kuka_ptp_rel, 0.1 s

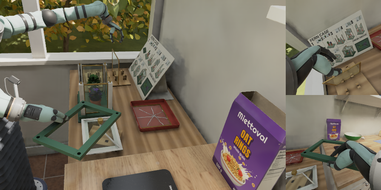R joints 29 39 0 134 63 -100 108, 500 -206 277, 42 59 -69, 88 -44 16, 3, tips 10 25 104, 13 52 105, 5 30 62. L joints 66 77 -40 47 115 -79 33, 596 564 265, 4 -32 -95, -93 -36 8, 34, tips 13 -16 104, 18 -62 105, 4 -63 105. Torso joints 255. Base. Camera 696 -737 712, 6 84 -53, 100 -2 9

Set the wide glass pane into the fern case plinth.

R: GRIP(0.0)
L: PTP_REL {A1 -2.24, A2 -0.28, A3 2.71, A4 -3.20, A5 2.98, A6 0.88, A7 -5.82}
L: GRIP(33.8)
